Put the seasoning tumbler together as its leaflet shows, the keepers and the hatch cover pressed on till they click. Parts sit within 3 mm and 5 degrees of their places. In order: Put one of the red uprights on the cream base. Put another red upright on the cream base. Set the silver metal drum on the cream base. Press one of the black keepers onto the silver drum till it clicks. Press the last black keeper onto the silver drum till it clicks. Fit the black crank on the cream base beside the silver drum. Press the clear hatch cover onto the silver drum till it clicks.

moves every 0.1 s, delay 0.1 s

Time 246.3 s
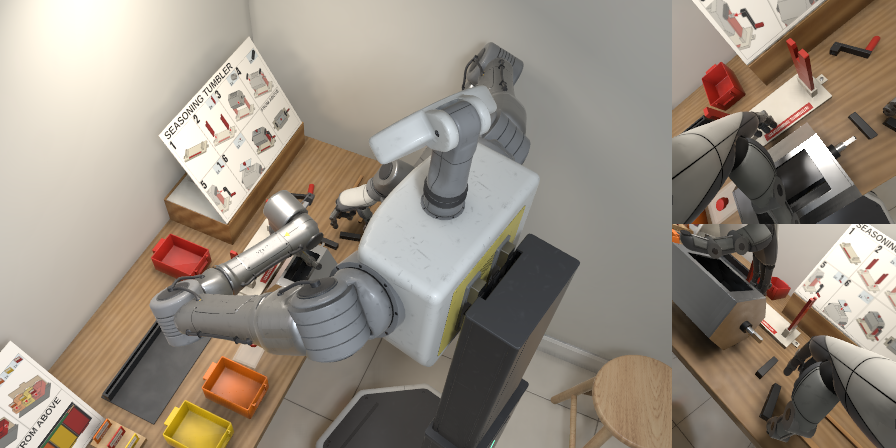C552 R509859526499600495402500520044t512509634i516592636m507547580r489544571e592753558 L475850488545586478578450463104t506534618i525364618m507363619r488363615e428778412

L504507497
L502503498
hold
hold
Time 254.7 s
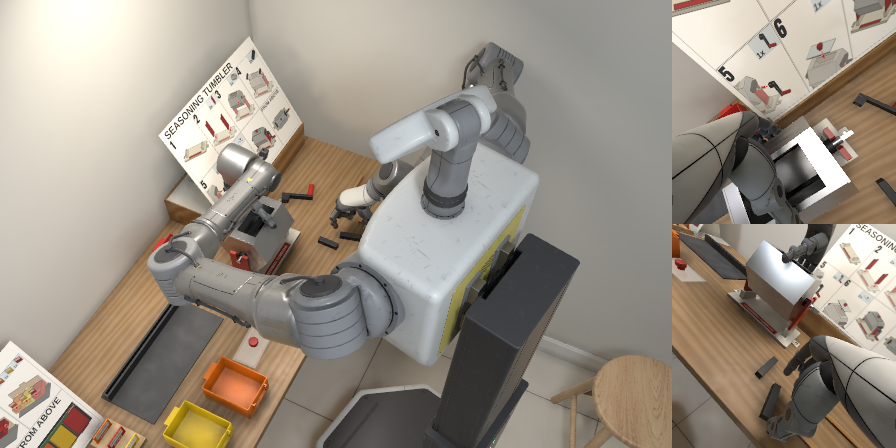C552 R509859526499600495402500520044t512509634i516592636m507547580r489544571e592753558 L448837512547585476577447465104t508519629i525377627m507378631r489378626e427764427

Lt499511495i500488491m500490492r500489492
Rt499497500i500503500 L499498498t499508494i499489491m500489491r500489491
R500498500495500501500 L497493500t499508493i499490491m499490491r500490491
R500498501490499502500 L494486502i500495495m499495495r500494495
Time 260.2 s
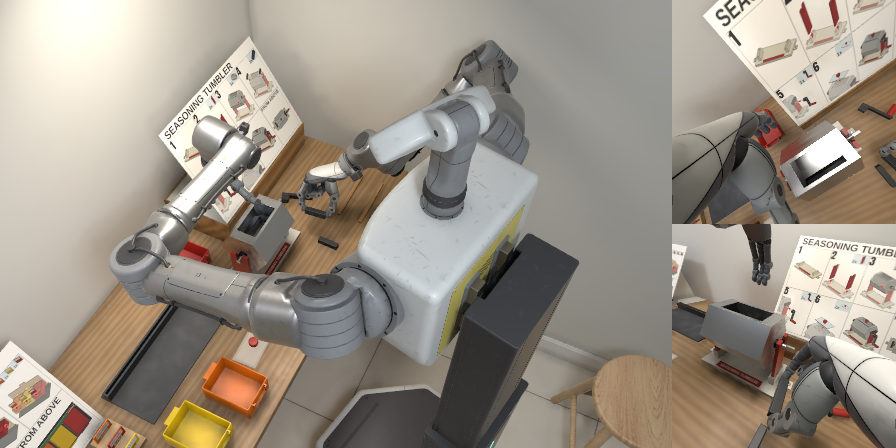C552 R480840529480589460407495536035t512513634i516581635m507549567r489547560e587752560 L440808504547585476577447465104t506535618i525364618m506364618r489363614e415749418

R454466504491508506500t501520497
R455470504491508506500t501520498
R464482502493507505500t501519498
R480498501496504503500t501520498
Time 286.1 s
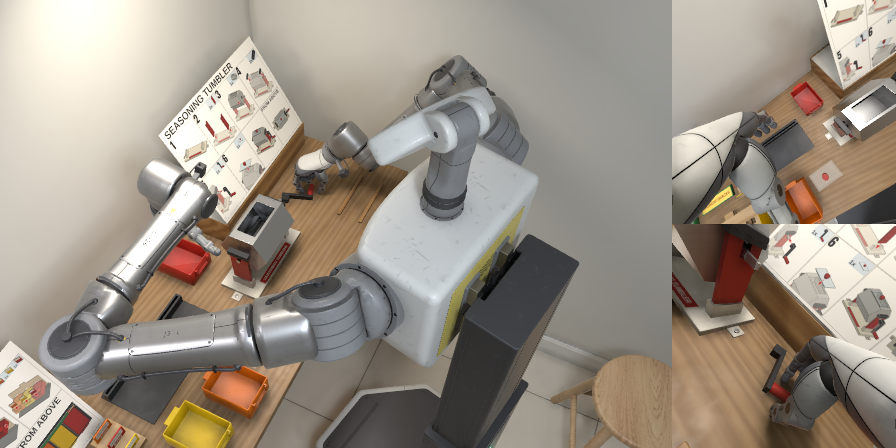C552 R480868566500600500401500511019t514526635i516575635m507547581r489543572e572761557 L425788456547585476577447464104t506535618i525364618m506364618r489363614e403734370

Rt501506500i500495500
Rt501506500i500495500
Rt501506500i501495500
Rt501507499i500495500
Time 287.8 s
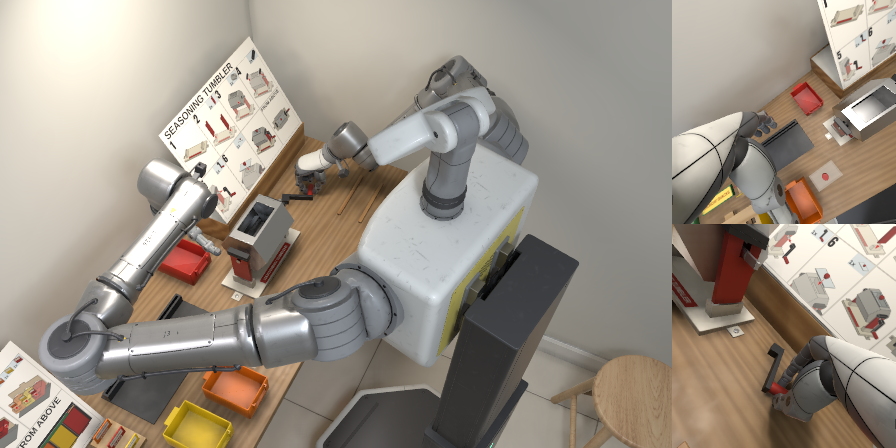C552 R480868566500600500401500511002t516538634i519564635m507547573r489544564e573760558 L425788456547585476577447464104t506535618i525364618m506364618r489363614e403734370

R517483486501501500500t503527489m500500497r500501497
R527495477501502500500t503527489m500500497
R523507481501502500500t503527489m500501498r500501499
R512513490t504527489m500501498r500501499
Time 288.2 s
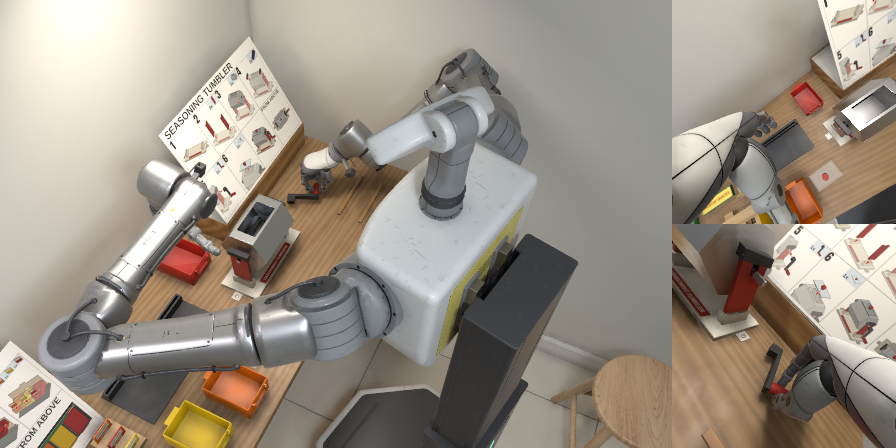C552 R488863560500600501401500513002t516538634i519564635m507548569r489545561e583760557 L425788456547585476577447464104t506535618i525364618m506364618r489363614e403734370

R503513497t504527489
R500509499t504527489
Rt504527489
Rt504527489
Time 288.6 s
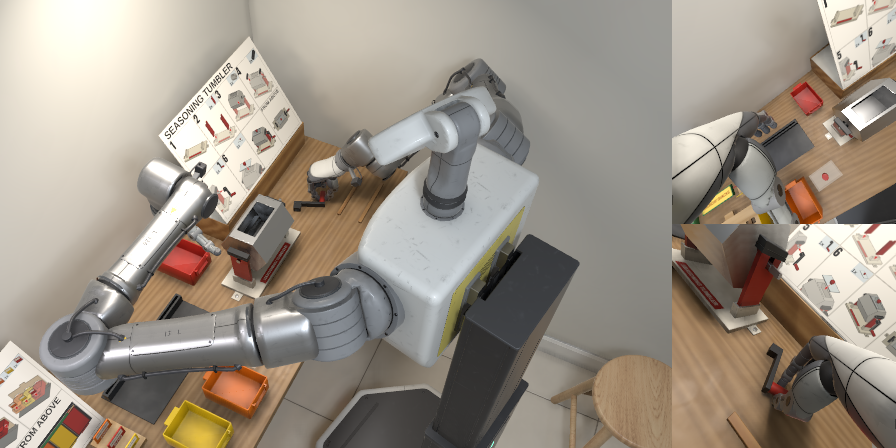C552 R489868559500600501401500513002t516538634i519564635m507549567r489546560e583764556 L425788456547585476577447465104t506535618i525364618m506364618r489363614e403734370

R501499498t504528488
hold
hold
hold
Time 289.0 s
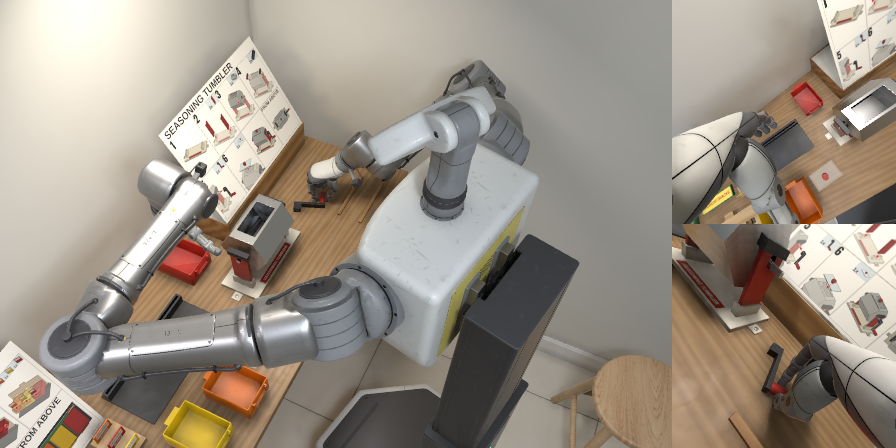C552 R489868559500600501401500513002t516538634i519564635m507549567r489546560e583764555 L426788456547585476577447464104t506535618i525364618m506364618r489363614e403734370

Rt502514495i501486495
R501498499t500499500i500499500
Ri500501500
hold
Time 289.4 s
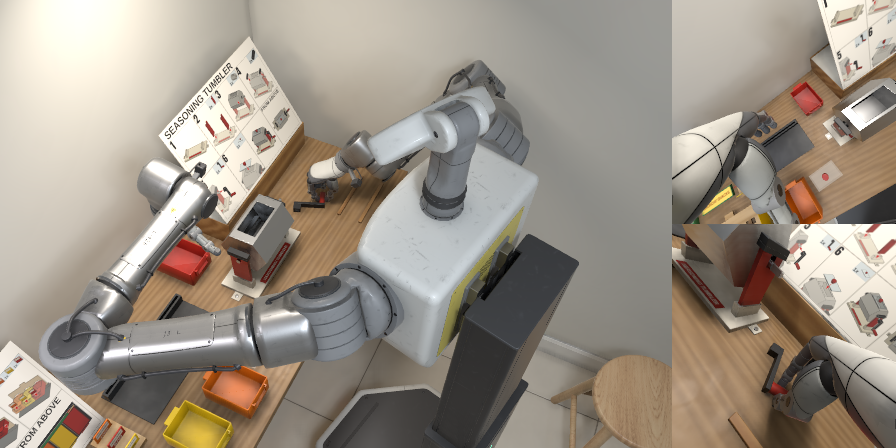C552 R489868559500600501401500513005t516536634i518565636m507549567r489546560e583764556 L425788456547585476577447464104t506535618i525364618m506364618r489363614e403734370

Rt500500499i500501500
Ri500501500
Rt499496500i500504500m500500501r500500501
Rt498491500i499508499m500499506r500498505
Rt498490501i498509500m500498508r500499506
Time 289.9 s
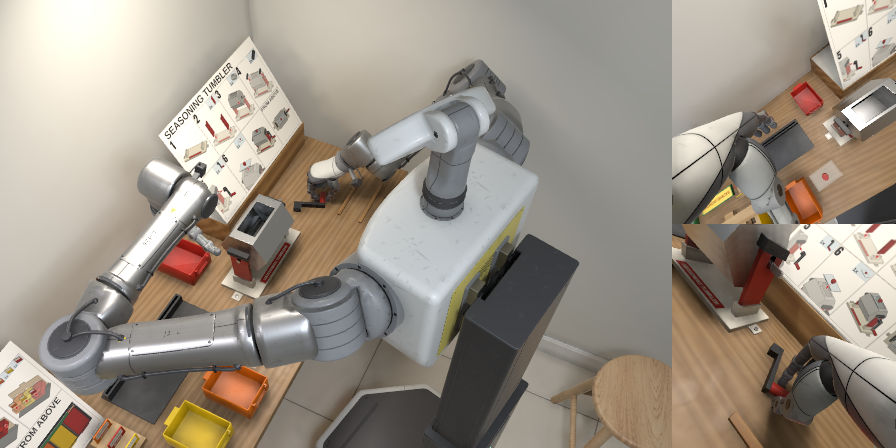C552 R489868559500600501401500513011t516532634i518570636m507548569r489546561e583764556 L425788456547585476577447464104t506535618i525364618m506364618r489363614e403734370

R500497499t499493500i498506500m500498508r500499506
R500490499m500500506r500499506
R500482499m500501505r500499505e497483507
R501473499m500500502e498475510
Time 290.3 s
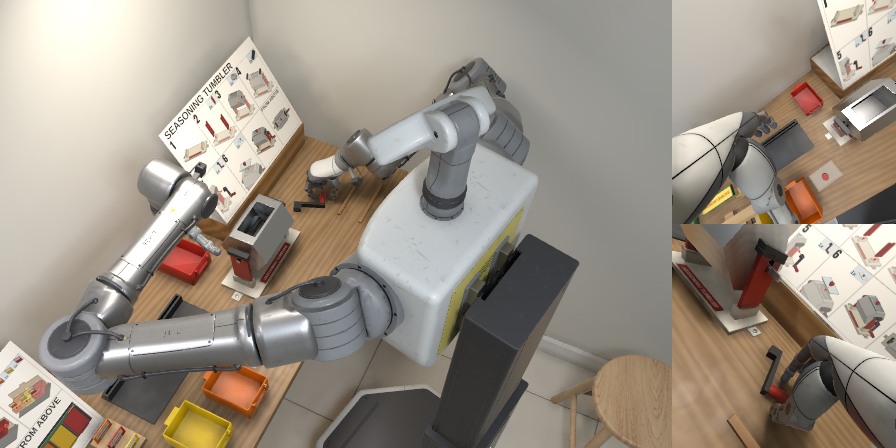C552 R489864559500600501401500513020t514525634i516576636m507547578r489544570e583760557 L425788456547585476577447465104t506535618i525364618m506364618r489363614e403734370

R500465498m499500502e499469512
R498457493e499464513
R495451489
R493448485
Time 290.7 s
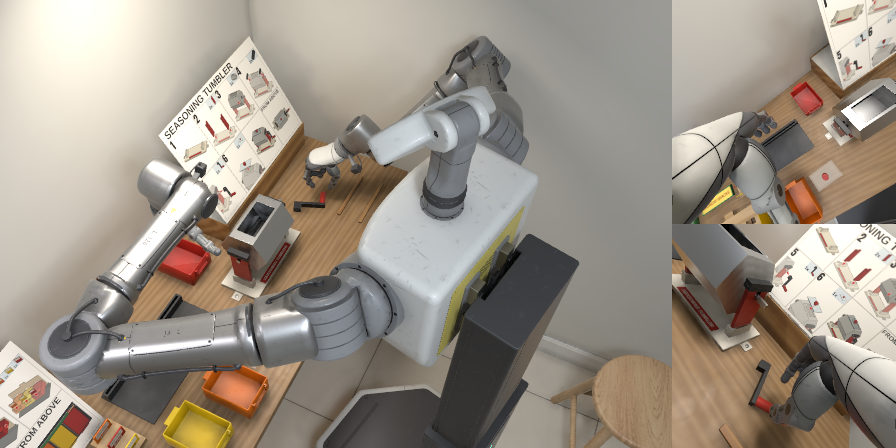C552 R488848557500600502401499514020t514525634i516576636m506547580r489544571e584747562 L426788456547585476577447465104t506535618i525364618m506364618r489363614e403734370

R493447484
R493447483
R493446483
R493447484e492458505
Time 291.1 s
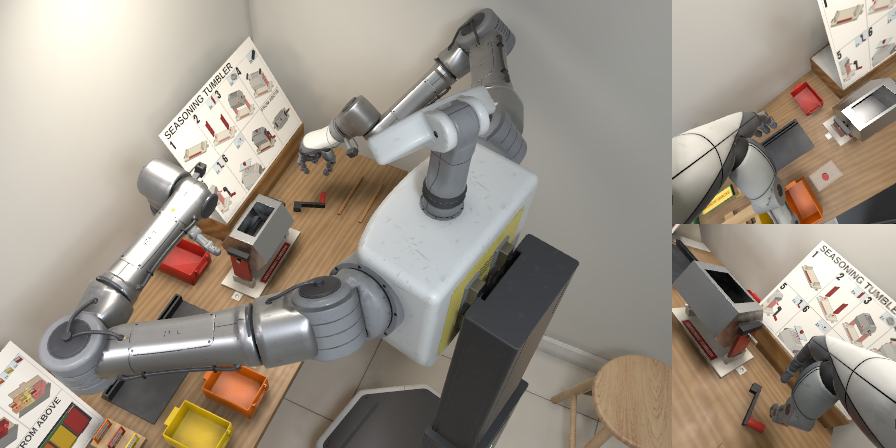C552 R485826551500600501401499514020t514525634i516576636m506547580r489544571e584731564 L425788456547585476577447465104t506535618i525364618m506364618r489363614e403734370

R493450485
R494460488
R496472491
R499487495
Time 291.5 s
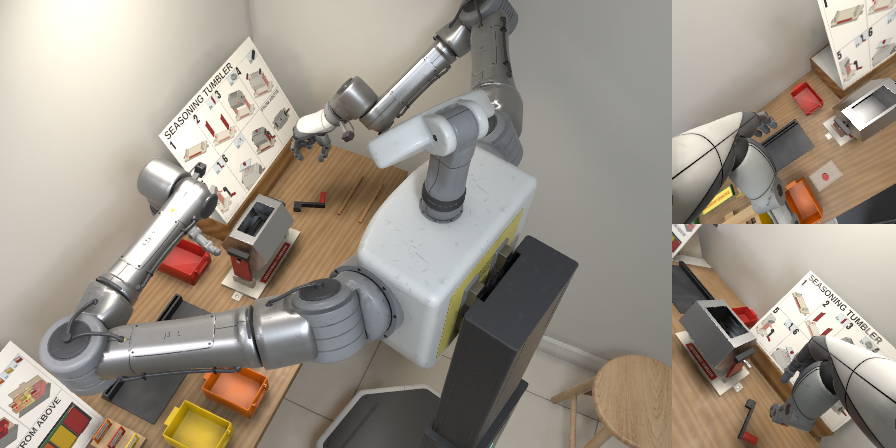C552 R482810546500600501401500514020t514525634i516576636m506547580r489544571e583719565 L425788456547585477577447464104t506535618i525364618m506364618r489363614e403735370

hold
hold
R500499499
B500500502
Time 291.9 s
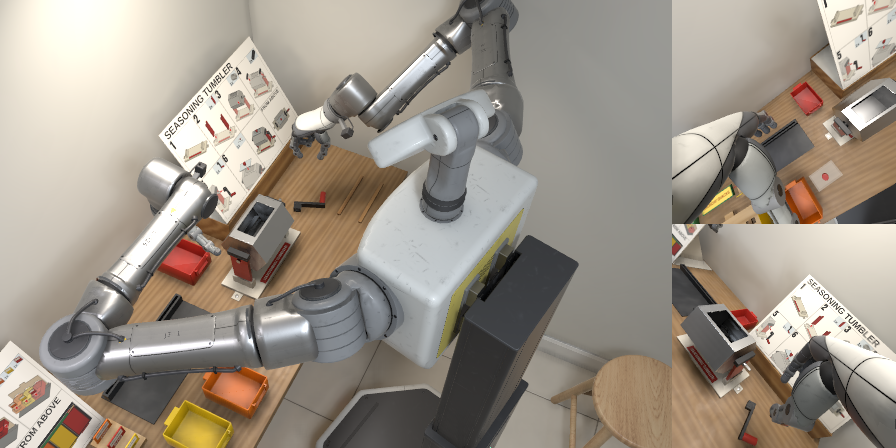C552 R482809546500600501401500514020t514525634i516576636m506547580r489544571e583718565 L425788456547585476577447464104t506535618i525364618m506364618r489363614e403735370

B500498510
B500494524
B501490540
B501487554
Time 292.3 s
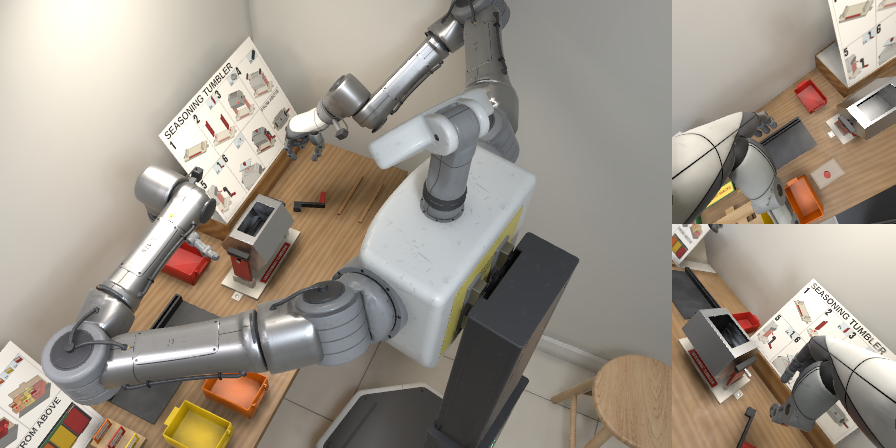C552 R475809543500600501400500507020t514525634i516576636m506547580r489544571e574718569 L424788449548585479579447469104t506535618i525364618m506364618r489363614e407735362

B502485564
B502483572
B502483575
B501483575
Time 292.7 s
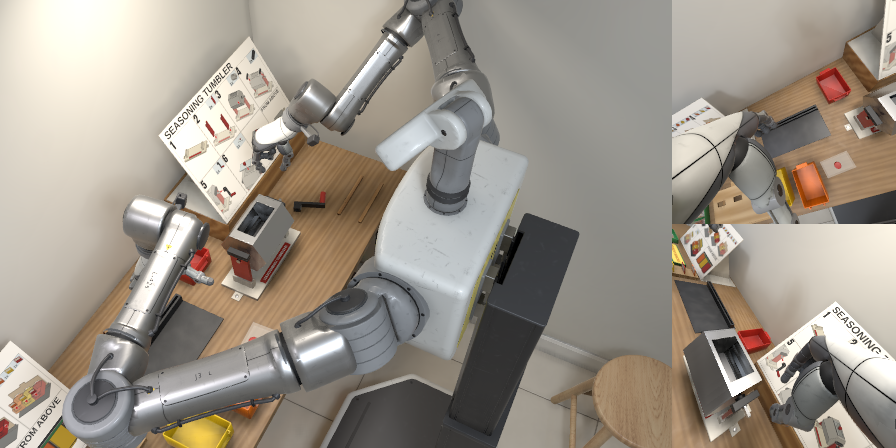C552 R454809531500600501401500487020t514525634i516576636m506547580r489544571e546718576 L422788429552585489584447486104t506535618i525364618m506364618r489363614e422735340

B501484570
B501485563
B501487553
B501491539
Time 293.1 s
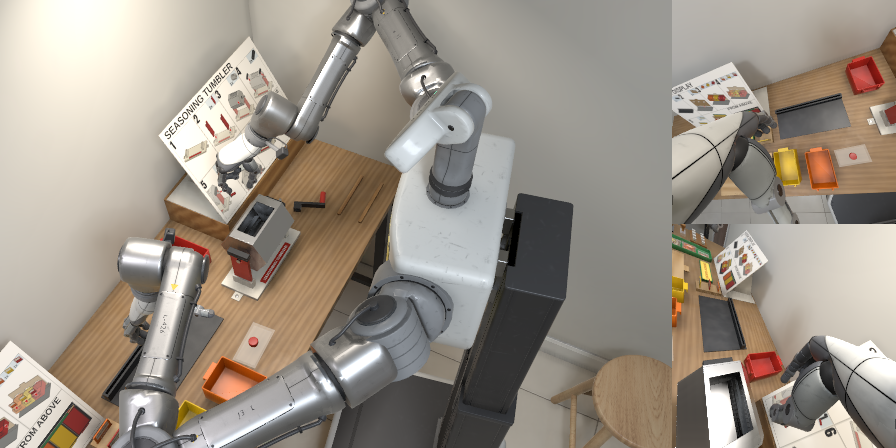C552 R438809517500600501404500471020t514525634i516576636m506547580r489544571e524718577 L424788412553585498585447500104t506535618i525364618m506364618r489363614e437735326

B501495524
hold
hold
hold
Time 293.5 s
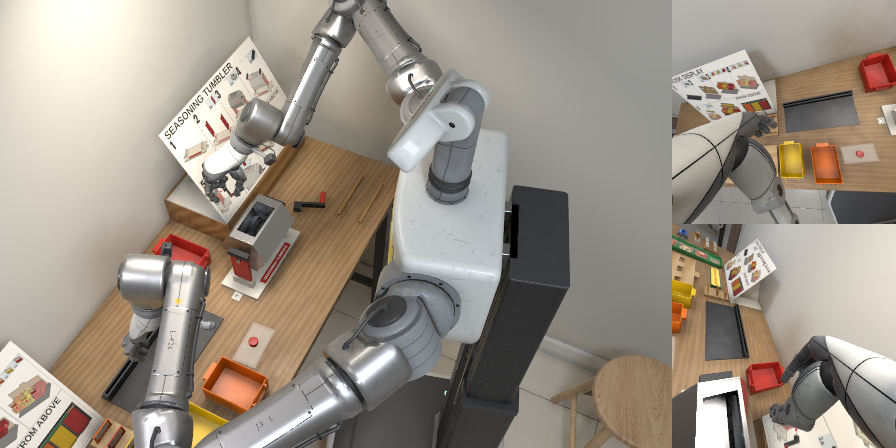C552 R433809512500600501406500466020t514525634i516576636m506547580r489544571e513718576 L425788406553585501585447505104t506535618i525364618m506364618r489363614e445735319

hold
hold
hold
hold
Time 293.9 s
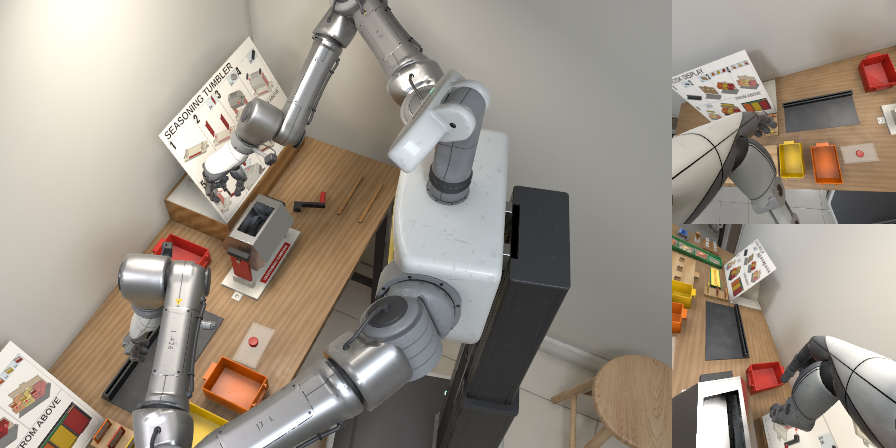C552 R433809512500600501406500466020t514525634i516576636m506547580r489544571e513718576 L425788406553585501585447505104t506535618i525364618m506364618r489363614e445735320

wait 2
Rt500498501i500504501m500500503
Rt498488502i501514502m500500517
Rt496476502i503523502m499518541
Rt495470499i507528499m499554550
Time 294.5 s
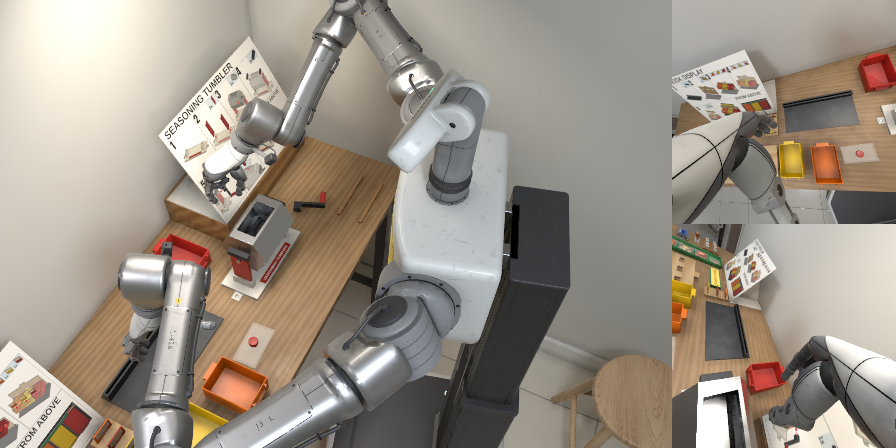C552 R433809512500600501406500466039t512514636i517590638m506547599r489544571e513718576 L425788406553585501585447505104t506535618i525364618m506364618r489363614e445735320

Rt496476497i506521498m499559537
Ri506513497m502543515
Rm502522501
hold
